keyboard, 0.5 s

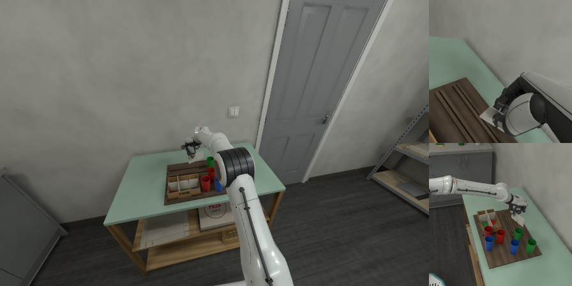R -161 625 817, -2 99 10, -52 -9 85, 0, tips 21 56 176, 33 75 178, 8 76 177, -14 58 81, -31 59 73. Camera 770, 0 54 84, 100 0 0

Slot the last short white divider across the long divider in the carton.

> d2 r15 s58 i1 q20 l1 ring 0 3 -2 little -1 1 0
